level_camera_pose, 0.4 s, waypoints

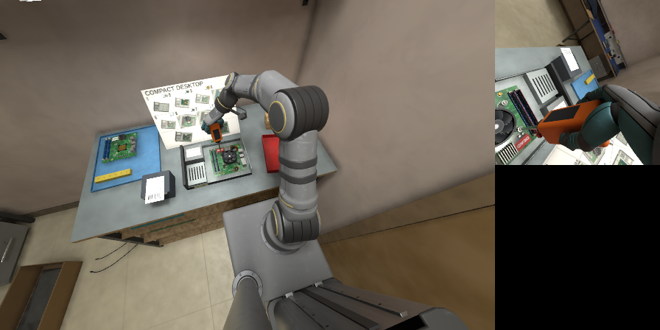R -138 525 479, -7 98 21, -90 3 -44, 36, tips 12 14 104, 17 63 105, 3 63 105. Base. Camera 744, 0 86 50, 100 0 0
R465631370493598521410503456036t500500500i500500500m500500500 B500500500

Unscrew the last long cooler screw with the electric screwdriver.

R466633370493598520410503456021t503528492i500483496m501490497
